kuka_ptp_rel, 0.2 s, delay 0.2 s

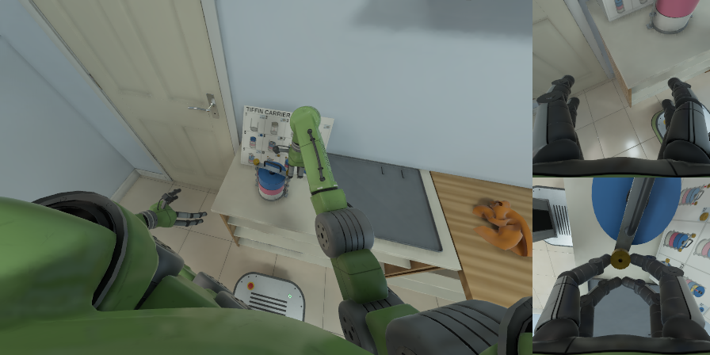R joints -23 7 78 24 54 -140 71, 534 -5 191, 0 0 -100, 99 11 0, 23, tips 18 -20 147, 18 19 146, -18 7 143, -18 -7 143. L joints 73 -65 86 76 87 -119 34, 329 375 134, 69 -24 -68, -44 -89 -13, 126, tips 18 74 147, 18 -74 147, -18 -74 147, -18 74 147. Torso joints 754. Base. Camera 102 16 769, 55 12 -83, 21 -98 0

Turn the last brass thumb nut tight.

R: PTP_REL {A1 -0.76, A2 -1.12, A3 2.00, A4 -1.98, A5 -1.32, A6 1.77, A7 23.93}
R: GRIP(7.9)
R: SET_thumb({thumb_x -0.1, thumb_y -3.8, thumb_z 1.6})
R: SET_index({index_x 0.0, index_y 4.6, index_z 1.7})
R: SET_middle({middle_x 0.0, middle_y 4.0, middle_z 1.8})
R: SET_ring({ring_x 0.0, ring_y -4.6, ring_z 1.8})
L: PTP_REL {A1 -0.07, A2 1.09, A3 -1.62, A4 0.77, A5 0.10, A6 -0.17, A7 0.33}
SET_torso({t1 2.4})
